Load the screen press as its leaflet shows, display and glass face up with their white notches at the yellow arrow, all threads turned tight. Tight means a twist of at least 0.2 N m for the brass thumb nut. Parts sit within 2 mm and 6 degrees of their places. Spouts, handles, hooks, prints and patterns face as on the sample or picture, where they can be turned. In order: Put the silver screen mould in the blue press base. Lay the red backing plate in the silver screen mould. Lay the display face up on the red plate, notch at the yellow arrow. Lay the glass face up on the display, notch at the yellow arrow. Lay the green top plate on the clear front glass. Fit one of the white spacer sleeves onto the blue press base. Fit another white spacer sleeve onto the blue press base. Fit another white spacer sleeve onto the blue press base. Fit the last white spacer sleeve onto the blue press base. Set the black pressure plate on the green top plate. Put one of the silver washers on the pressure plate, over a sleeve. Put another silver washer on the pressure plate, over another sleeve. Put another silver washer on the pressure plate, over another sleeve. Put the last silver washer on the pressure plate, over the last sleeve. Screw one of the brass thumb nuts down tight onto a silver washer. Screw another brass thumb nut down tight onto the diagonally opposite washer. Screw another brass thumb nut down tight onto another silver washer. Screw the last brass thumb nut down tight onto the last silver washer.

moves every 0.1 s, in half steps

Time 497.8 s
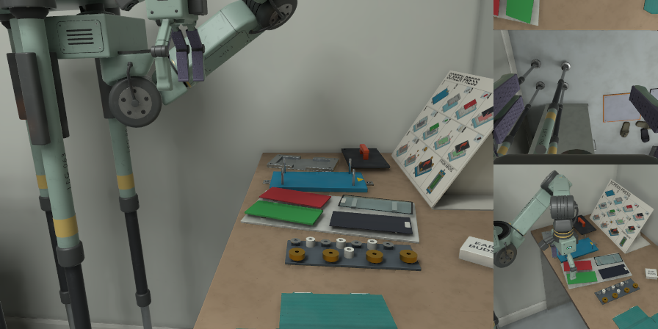C516 R476516402500600500486500401120e514480480

hold
B500500496
B500500486
B500500473
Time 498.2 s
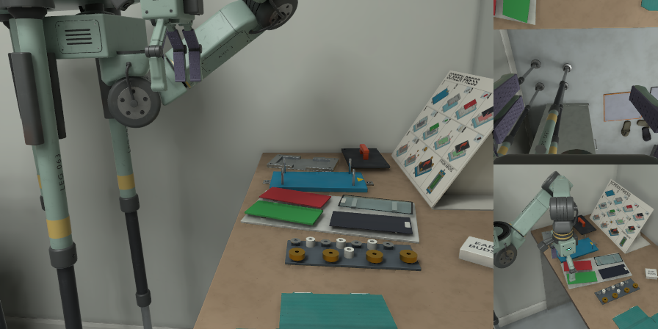C516 R473516400500600500484500401120e514481478

B500500459
B500500448
B500500440
B500500433
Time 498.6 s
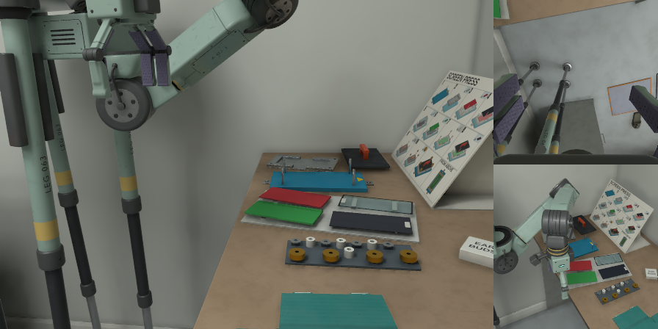C516 R459516386500600500468500405120e512480458

B500500429
B500500429
B500500433
B500500439
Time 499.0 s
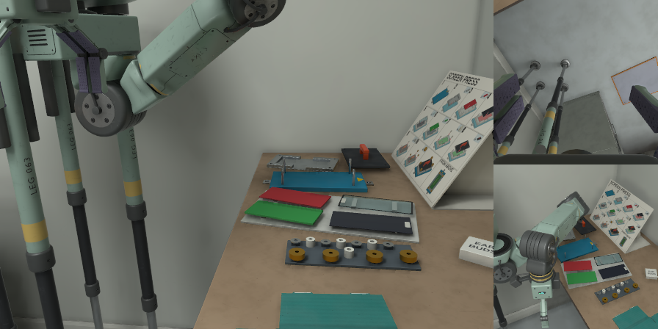C516 R438517372500600500449500414120e504480431

B500500446
B500500454
B500500466
B500500480
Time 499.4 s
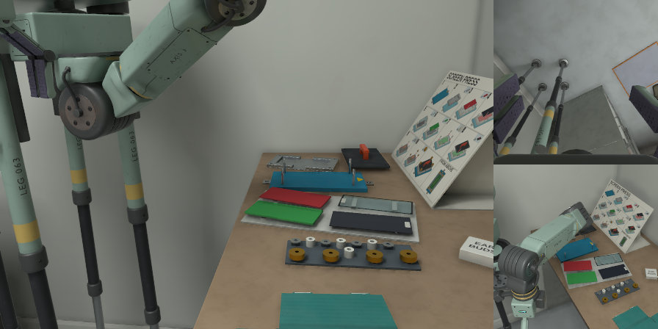C516 R424517366500600500438500421120e497480414

hold
hold
R508504509e510514500 B500500500
R516510520500498500500e522526507
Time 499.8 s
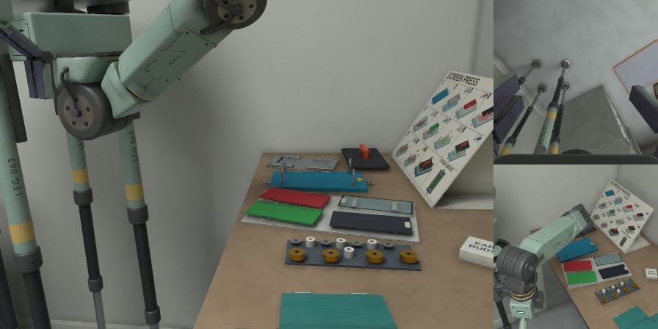C516 R424517367500600500438500422120e496482413

R532518536500492500500
R547522555500484500500
R561526572500472500500
R570528581500464500500
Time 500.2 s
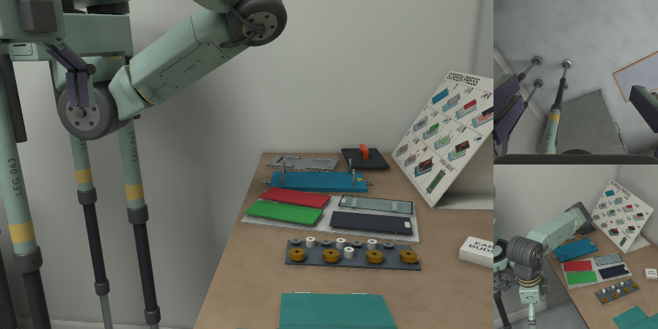C516 R435522380500600499451499413120e505488425

R573528586501458502500
R573528586503454501500
R573528586502450499500e511544640
R573526586502450499500e498548646
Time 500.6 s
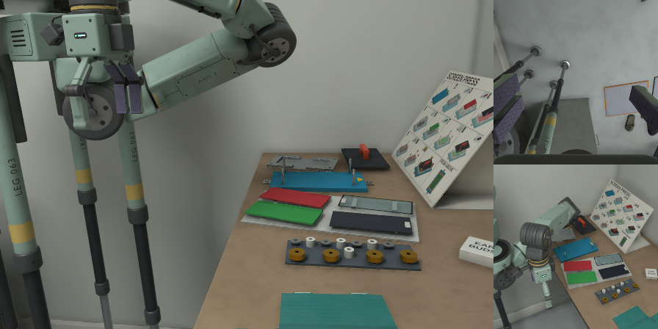C516 R449528396500600499479499402120e511499454

R575526589503448501500
R573526586503448501500
R571526582502450499500e454556638
R571526582502450499500e415524655
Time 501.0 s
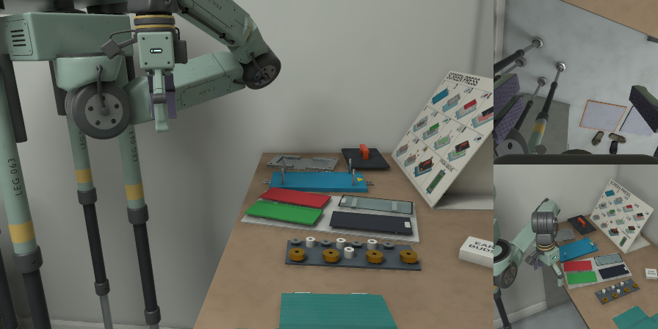C516 R465534415499600499518499402120e505513486

R573526586504446499500e376494670
R573526586503446501500e348472650
R573528586502446499500e334460623
R574528587501444497500e332446588
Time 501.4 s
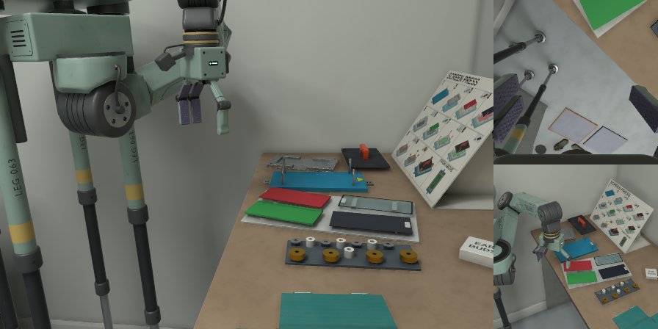C516 R483541436499600500560500420120e475510518

R578528590501442497500e344440558
R578526590502442499500e390466534
R577528588502444499500e433498522
R576528586501444497500e466530518
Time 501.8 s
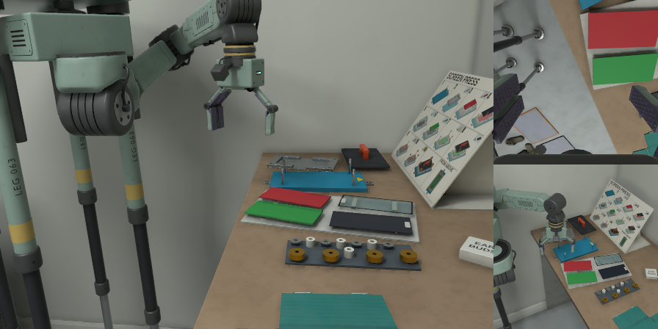C516 R499547455499600499588501452120e450503527

R573530586501444497500e490556517
R572532584502444499500e505566514
R565530574503450498500e506548508
R552526559503460498500
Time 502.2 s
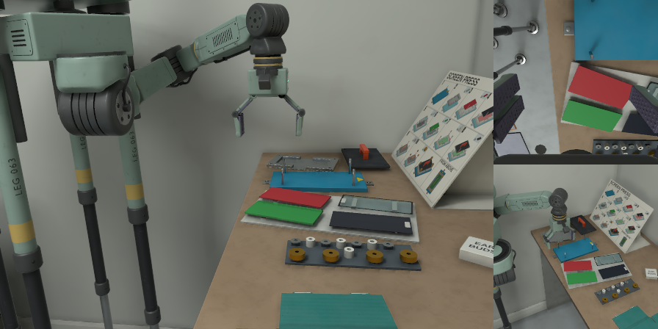C516 R513553472499600499599500489120e449516531

R537520540502472499500
R523516523502484499500
R512510511
R503504505502498499500
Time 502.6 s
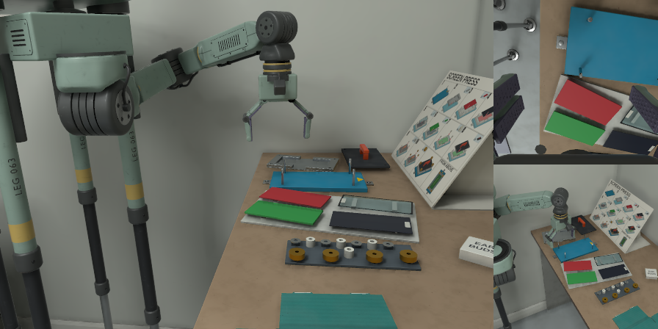C516 R517556476500600500600500500120e449517531

R501500502
hold
hold
hold
R502504506500494500500e503512501
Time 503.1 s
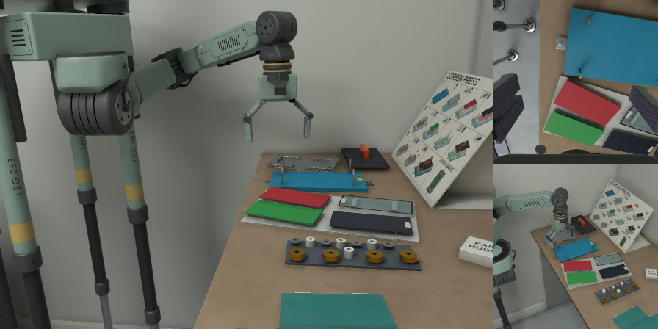C516 R517556477500600500600500501120e449517531

R507510517500488500500e504528502
R513514533500476500500e499544506
R518520551500462500500e501564504
R526524570500446500500
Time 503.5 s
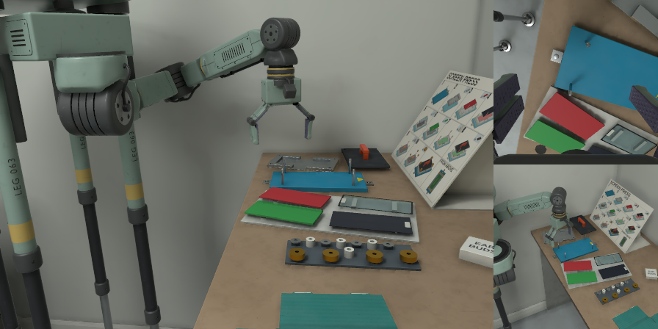C516 R521560485500600499597500523120e449527532

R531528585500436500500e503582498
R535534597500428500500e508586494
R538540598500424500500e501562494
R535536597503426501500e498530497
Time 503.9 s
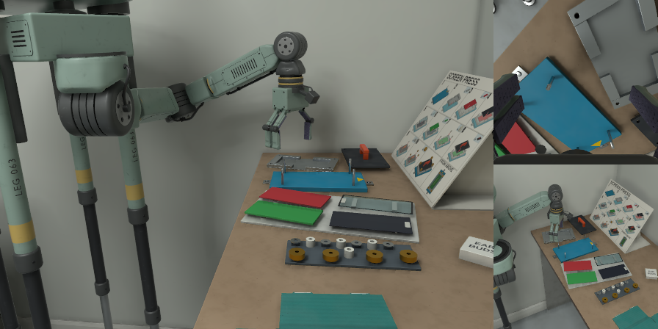C516 R528567506500600499571501570120e449541531

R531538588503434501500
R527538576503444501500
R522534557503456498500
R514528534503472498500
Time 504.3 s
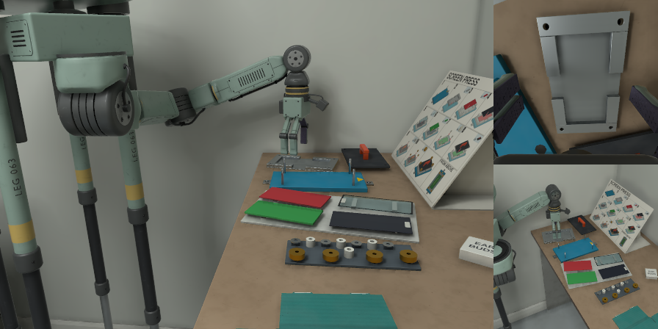C516 R533575521500600499539501592120e449544531

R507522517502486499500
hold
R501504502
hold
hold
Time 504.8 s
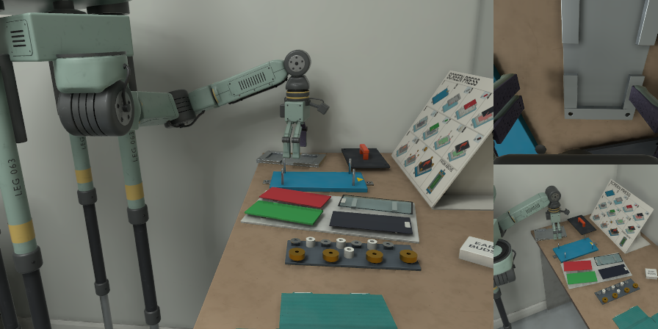C516 R534577522500600500536500593120e449545531

R500500500500490500500
R500498500500476500500
R499498503500454500500
R501500504500432500500e500498500
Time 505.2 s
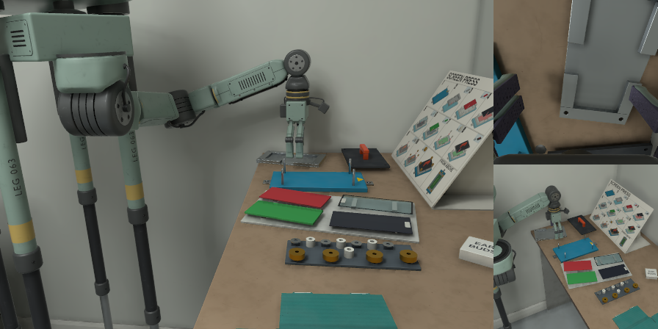C516 R534577522500600500518500598120e449545531

R501500504500416500500
R501500504500408500500
R501500504500404500500e500500500
R501500504500404500500
